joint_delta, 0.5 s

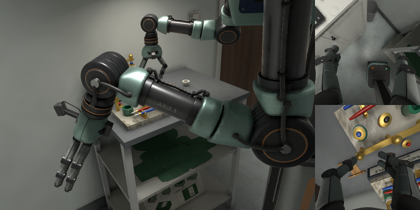R joints 0 32 103 32 -100 -16, 416 -388 136, 1 -1 -100, 92 38 0, 48, tips 0 -33 145, 12 32 146, -12 32 147. L joints -13 2 125 1 -88 91, 431 240 172, 42 0 -91, 0 -100 0, 126, tips 0 75 145, 12 -74 147, -12 -74 147. Torso joints 912. Base. Camera 138 626 534, 23 -86 -46, -97 -22 -6

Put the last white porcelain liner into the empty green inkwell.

R324754408740763520501t500500500i500500500m500500500 L501500499500500500500 B500500500
